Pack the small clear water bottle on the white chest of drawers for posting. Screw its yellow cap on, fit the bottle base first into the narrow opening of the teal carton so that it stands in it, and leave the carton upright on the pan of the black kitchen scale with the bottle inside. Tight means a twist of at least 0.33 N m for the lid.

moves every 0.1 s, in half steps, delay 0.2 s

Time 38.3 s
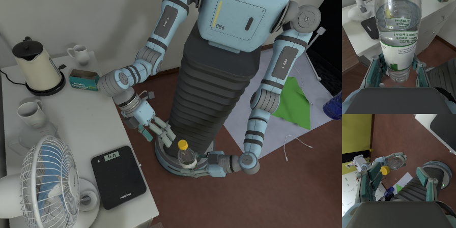C555 R506647327559575469433567532089e494626394 L537686322418554519523501597052e604636364

R497506549443454510500 L484454556508522523500
R501506554443454510500 L486454558509522521500
R510506554445456511500 L489456552508520520500
R520508553443454513500 L490460548508518520500
R530510546443456513500 L492470535507514516500
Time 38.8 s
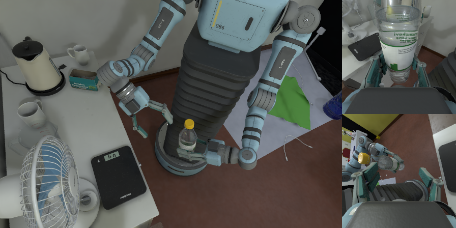C555 R505648341568561459427557462098e486638415 L533673337415535539541500591052e604640370

R537514539440458512503 L494480522505510509500
R544516530442464511500 L498488510
R547516521442468511500
R543514514452474510500 L501498501500500503500
R531510507467484506500
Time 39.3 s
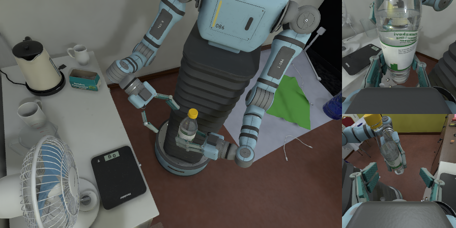C555 R513651349575549456441521422101e487644426 L532669342416528546548500588052e603640370

R517506503482492504500 L500498500500500500500
L500498500
hold
hold
R510500496500500500497
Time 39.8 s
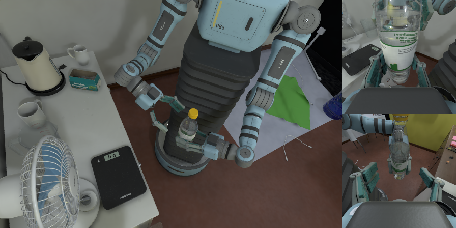C555 R519653350578543454449500414101e492648431 L532669342415527546548501588052e603640370

R520500489500498500500
R533500483500498500493
R543500476500498500489
R549500473500496500500
R547500472
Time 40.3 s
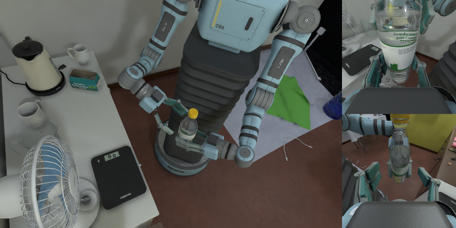C555 R524653347579542455450500413090e496648428 L532669342415527546548501588052e603640370

R537500478500498500500
R523500487
R510498496
R503498500500500500497
hold
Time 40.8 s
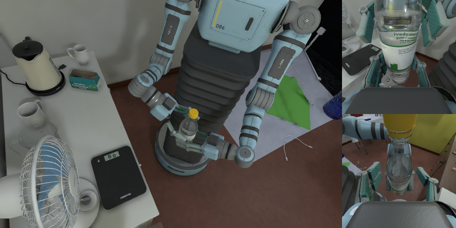C555 R533654341580542457452500412087e506649420 L532669342415527546548501588052e603640370

R500500503500500500463
hold
hold
R500498500
hold
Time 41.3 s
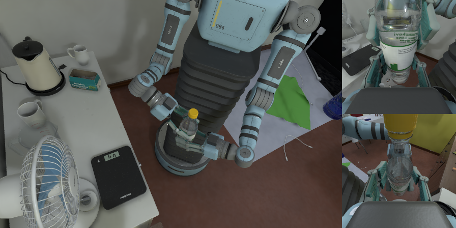C555 R533654342580542457452500412053e506649420 L532669342415527546548501588052e603640371

hold
R501500501499500499496
hold
R501500501500500500500
hold
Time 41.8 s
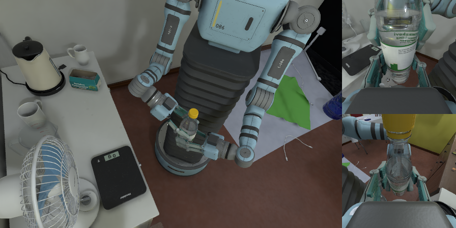C555 R533654341580542457452500412053e506649420 L532669342415527546548501588052e603640370

hold
L500498500500500500510
L500498500500500500504
R501498501500500500492 L500498500500500500527
L506500500
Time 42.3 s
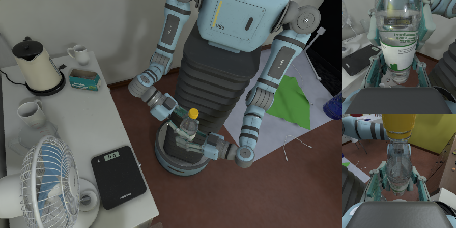C555 R533654342580542457452500412054e506649420 L532669342415527546548501588061e603640370

L511498497500500500528
L529492487
R499498501 L545484477
R494500503501502501500 L559480469
R487502504501508504500 L563480468
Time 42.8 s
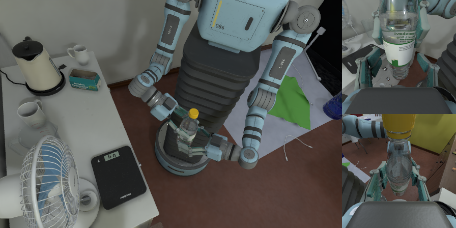C555 R533654342580542457452500412053e507649420 L536668340415527546548501588089e604640370

R467504512504524510500 L549484476
R440508521508542514500 L529490487
R417508532508556517500 L511494497
R401504541508568517500 L503498500
R394500545507574516500
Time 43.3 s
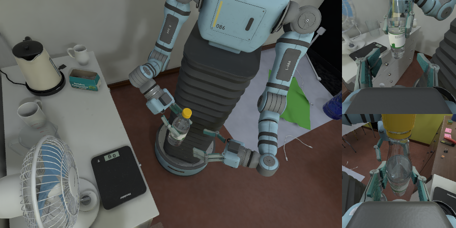C555 R524655344564551443434499425053e504651427 L548664334415527546548501588089e612638365

R391498548502576514500
R392500549498574510500
R390500552495574510500
R387500558495572510500
R385502565495568513500
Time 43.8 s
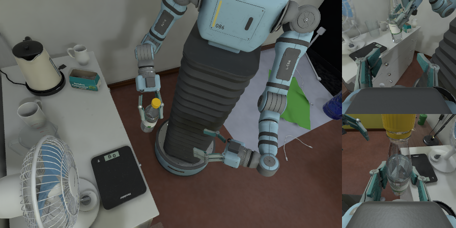C555 R493656358505558419401490486053e493649459 L548664334415527546548501588089e612638364

R388500570494566514500
R390498576495564515500
R394492580494562517500
R397486583491562517500
R403480586488562517500
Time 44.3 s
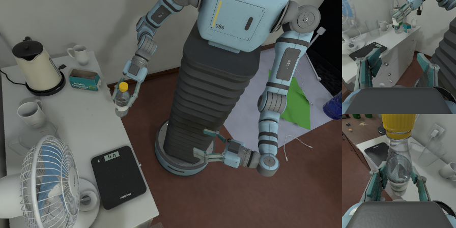C555 R465656376455552428411480542053e486639476 L547664334415527546548501588089e612638364

R405476592484564518500
R410476596481564518500
R412478599478564518500
R416486601478564518500
R421496605475566518500
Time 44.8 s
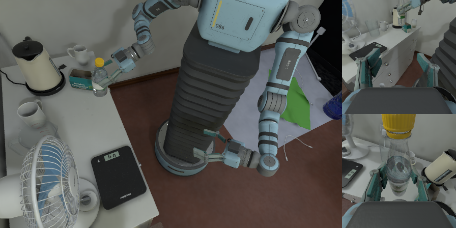C555 R443652397420537453443480580053e482632483 L548664334415527546548501588089e612638364

R429506608475564518500
R437514609478560518500
R451522596481552515500
R465524577487540512500 L501498501
R482520548491524508500
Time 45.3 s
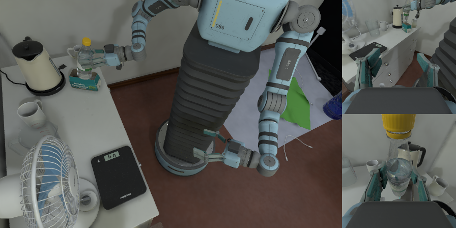C555 R422654426401516500499496600053e482631485 L547664334415527546548501588089e612638364

R495514524496512504500
hold
hold
R501498501
hold
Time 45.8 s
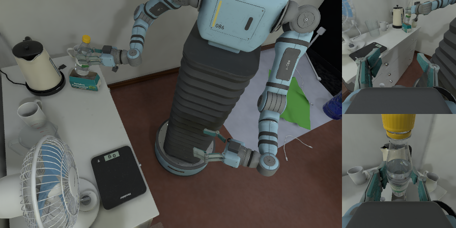C555 R420658432401513511511501599053e484633484 L548664334415527546548501588089e612638365

hold
hold
hold
L503502500
hold
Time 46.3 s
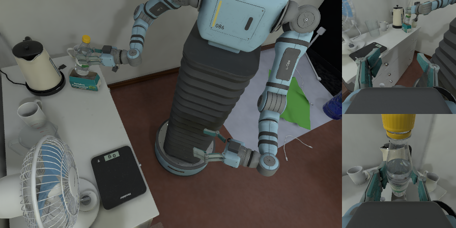C555 R420658433401513511511501599053e484633484 L547664334415527546548501588089e612638365

R501498499
hold
hold
hold
R501502501
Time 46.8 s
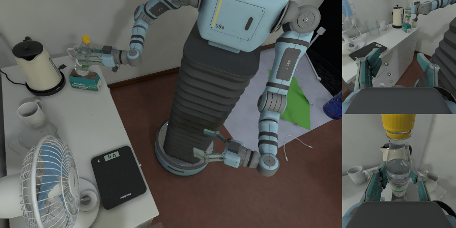C555 R420658432401513511511501599053e484634484 L548664334415527546548501588089e613638364

R503506500
R503508500
R503508500
R503508500501500501500
R503508500
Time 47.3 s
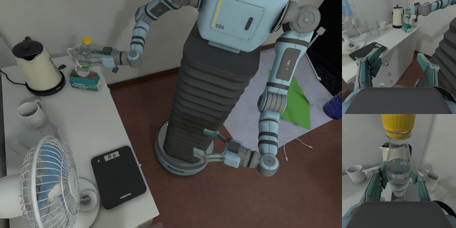C555 R420660432401513511511501599053e486635483 L548664334415527546548501588089e613638364

R501508501
R503508500
R503508500
R503508500
R501508501
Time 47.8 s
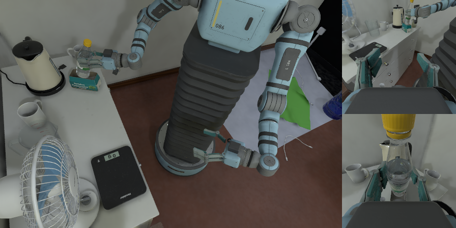C555 R420663432401512511511500599053e488637482 L548664334415527546548501588089e613638364

R501510501
R500496500
hold
hold
R499498501500500503500
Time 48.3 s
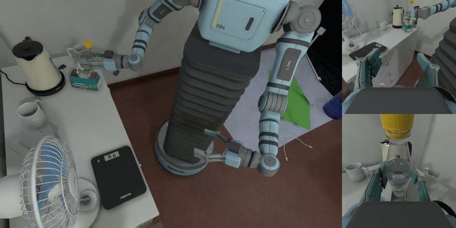C555 R421663432401512511511500599053e489638482 L548664334415527546548501588089e613638364

hold
hold
hold
R501502501
R501504501499502501500
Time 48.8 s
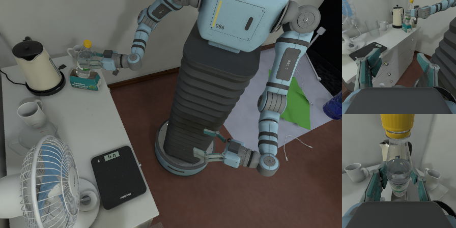C555 R420663432401512511511500599053e488637482 L548664334415527546548501588089e612638364

R501506501
R503506500
R503504500
R503502500
hold
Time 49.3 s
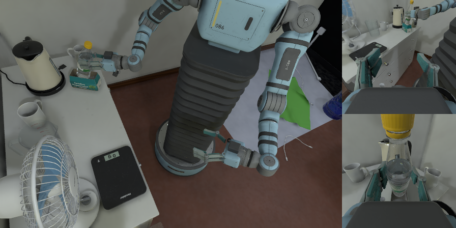C555 R420665433401512512512501599053e490639481 L548664334415527546548501588089e613638364

hold
hold
R493498501499500493500
R484500501499500484500
R473502503498500474500
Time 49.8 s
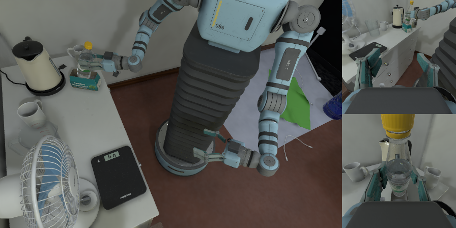C555 R420665433402514512512501599053e489638482 L548664334415527546548501588089e613638364

R467506503495498466500
R467512503497498467500
R474518502498500474500
R486524502499502484500
R497526500
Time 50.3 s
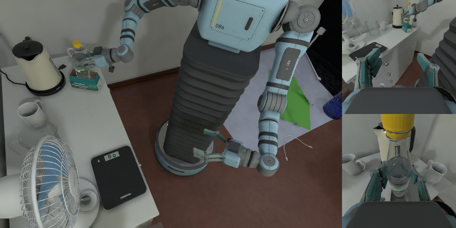C555 R412669433409540510511500599053e472622483 L547664334415527546548501588089e613638364

R503528500
R506528500
R506524500
R503516500
hold
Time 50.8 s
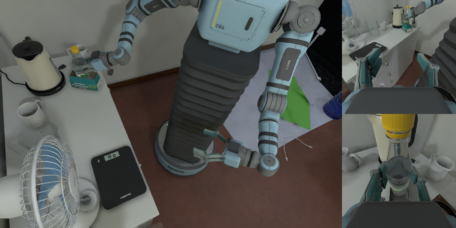C555 R411676434410542511512500599053e475627481 L548664334415527546548501588089e613638364

R503500500
hold
hold
hold
hold
